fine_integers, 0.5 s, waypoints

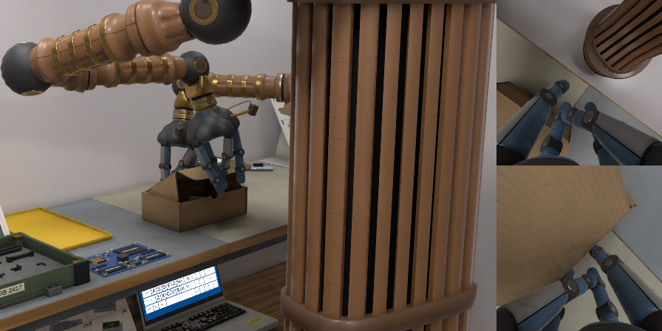R 736 5 875, -18 20 -96, 96 26 -12, 0, tips 0 27 161, 32 5 190, -1 35 190, -32 4 190. L 447 2 958, -21 -25 -95, -97 -9 24, 0, tips 0 -27 160, 32 -5 189, -1 -36 190, -32 -4 190. Base. Camera -1118 915 1412, 83 -51 -23, -52 -85 1
73566,468,87478,-17610,-22707,-774,0,0,2675,16129,3195,550,18969,-123,3537,19012,-3176,385,18972,44684,200,95799,20982,-18677,127,0,0,-2693,15997,3164,-531,18943,-110,-3559,19019,-3227,-392,19003,0,0,0

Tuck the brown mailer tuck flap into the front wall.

73562,473,87447,-17571,-22690,-764,0,0,2834,15985,3158,545,18910,-121,3264,18945,-3210,372,18981,48707,-5301,94574,21194,-17474,-79,0,0,-2844,15853,3254,-589,18996,-110,-3633,18972,-3219,-393,19002,24,-4,2
